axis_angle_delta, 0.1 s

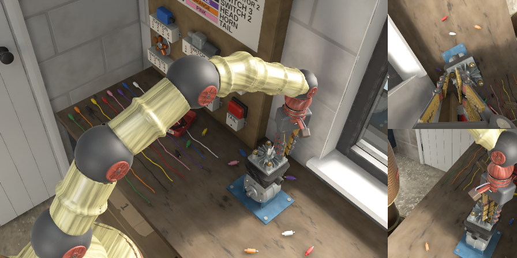R 620 -411 260, 1 0 -100, -56 83 0, 20. Base. Camera -320 -410 1306, 65 21 -73, 32 -95 2

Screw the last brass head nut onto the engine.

position: 0.0 0.1 0.0; rotation: -0.01 -0.02 1.00 29.0
base: 0.0 0.0 0.0
